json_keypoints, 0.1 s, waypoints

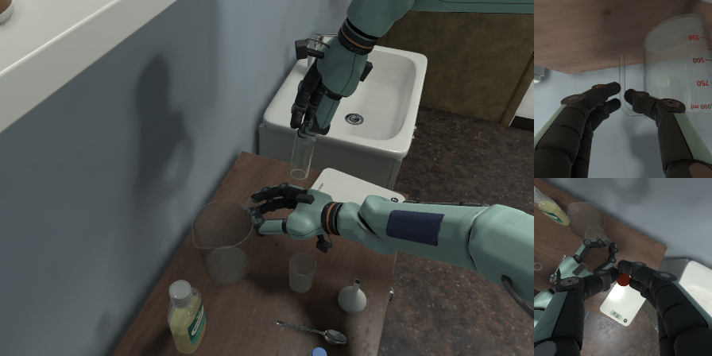R 715 -274 303, 36 5 -93, 37 -92 10, 5, tips 0 -17 175, 15 0 175, -15 21 178. L 780 -203 109, 87 -20 -44, 23 97 0, 4, tips 0 13 177, 15 -13 178, -15 -14 178. Camera 566 332 774, 24 -67 -71, -94 -35 1
{"right": {"points": [671.5, -279.3, 415.3, 709.9, -261.9, 302.3, 719.3, -285.1, 304.7], "thumb": [0.0, -17.3, 175.0], "index": [15.2, -0.3, 175.1], "middle": [-15.2, 20.9, 178.2]}, "left": {"points": [675.2, -178.8, 162.1, 782.8, -191.4, 109.0, 777.3, -215.0, 109.1], "thumb": [0.0, 13.2, 176.8], "index": [15.2, -12.7, 178.0], "middle": [-15.2, -14.4, 178.4]}}

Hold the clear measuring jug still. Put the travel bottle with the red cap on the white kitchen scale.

{"right": {"points": [625.0, -341.8, 367.0, 659.5, -326.5, 252.7, 667.0, -344.9, 254.2], "thumb": [0.0, -12.3, 174.0], "index": [15.2, 0.6, 174.8], "middle": [-15.2, 11.7, 175.0]}, "left": {"points": [676.0, -178.0, 161.3, 783.0, -192.7, 108.2, 778.5, -212.2, 108.3], "thumb": [0.0, 2.9, 172.4], "index": [15.2, -5.6, 175.1], "middle": [-15.2, -5.3, 174.7]}}
